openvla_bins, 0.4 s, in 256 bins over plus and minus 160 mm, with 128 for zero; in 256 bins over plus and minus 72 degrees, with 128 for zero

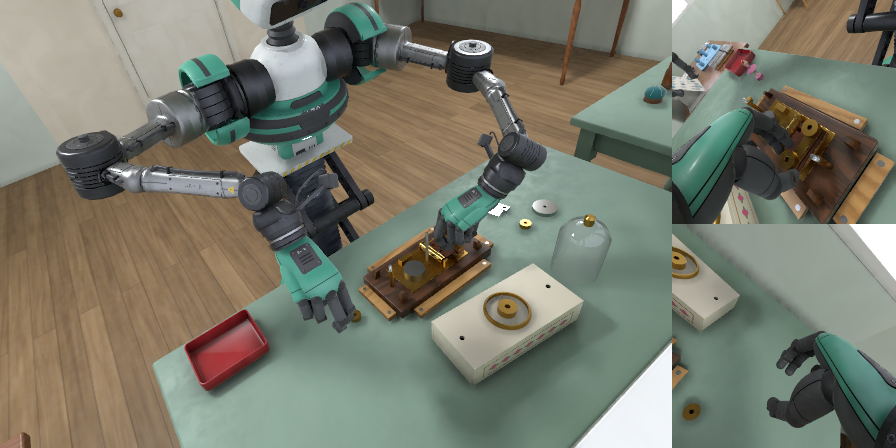R -7 139 657, 15 75 64, 56 47 -68, 38, tips 15 20 124, 23 74 125, 6 73 125, -10 40 66, -21 39 59. L 254 33 845, 16 75 65, 97 -23 3, 27, tips 15 -26 124, 24 -67 126, 6 -67 125, -10 -40 66, -21 -39 59. Base. Camera 674, -16 -75 -64

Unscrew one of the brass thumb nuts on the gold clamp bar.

128 128 128 128 128 128 101 128 128 128 128 128 128 128 128 128 128 128 128 128 128 128 127 127 128 132 150 147 71 128 128 128 128 128 128 128 128 128 128 128 128 128 128 128 128 128 128
